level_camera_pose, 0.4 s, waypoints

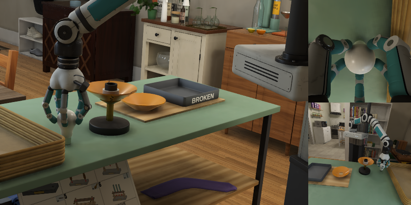R -219 473 1401, 0 100 0, -95 0 31, 54, tips 0 -35 147, 34 -11 147, 21 29 147, -21 28 147, -33 -11 147. Camera 554, 2 28 96, 100 -7 0
R445618600500600500405500531054t500500500i500500500m500500500r500500500l500500500

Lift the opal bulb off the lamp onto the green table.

R445618600500600500405500531064t500494500i507498500m504505500r496506500l493498500
